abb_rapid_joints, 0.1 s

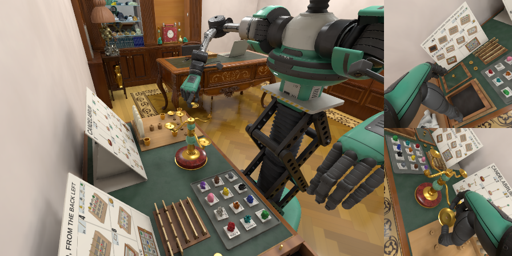R joints 98 77 -115 127 70 -38 15, 398 -193 189, 0 -1 -100, 74 67 -1, 25, tips 16 18 107, 16 73 108, 6 45 63, -10 43 56, -22 42 51. L joints 121 107 -109 123 76 -66 18, 395 429 315, 0 1 -100, -100 0 0, 96, tips 15 12 123, 21 -106 124, 4 -106 125, -13 -107 122, -28 -104 102. Torso joints 342. Base. Camera 734 544 579, -34 -77 -53, -91 41 0
T_ROB_R: MoveAbsJ [98.0,77.1,-115.0,127.2,69.9,-38.0,14.5], vmax, fine, tool0;
T_ROB_R: g_MoveTo 25.3;
T_ROB_R: Set_thumb [16.4,18.5,107.2];
T_ROB_R: Set_index [16.4,73.1,107.8];
T_ROB_R: Set_middle [6.2,44.6,63.1];
T_ROB_R: Set_ring [-9.8,42.7,56.3];
T_ROB_R: Set_little [-22.3,41.6,51.2];
T_ROB_L: MoveAbsJ [120.6,107.1,-109.2,122.9,76.2,-66.0,18.0], vmax, fine, tool0;
T_ROB_L: g_MoveTo 96.0;
T_ROB_L: Set_thumb [15.1,12.0,123.1];
T_ROB_L: Set_index [21.1,-105.7,124.2];
T_ROB_L: Set_middle [4.0,-106.2,125.3];
T_ROB_L: Set_ring [-12.5,-106.9,121.5];
T_ROB_L: Set_little [-28.1,-104.4,102.2];
Set_torso [341.6];
Set_base [0.0,0.0,0.0];

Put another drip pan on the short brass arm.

T_ROB_R: MoveAbsJ [98.5,70.2,-111.6,129.4,68.9,-41.3,21.5], vmax, fine, tool0;
T_ROB_R: g_MoveTo 10.1;
T_ROB_R: Set_thumb [16.8,24.8,105.1];
T_ROB_R: Set_index [17.5,65.6,105.2];
T_ROB_R: Set_middle [6.2,44.6,63.0];
T_ROB_R: Set_ring [-10.1,42.0,56.6];
T_ROB_R: Set_little [-22.0,41.6,51.1];
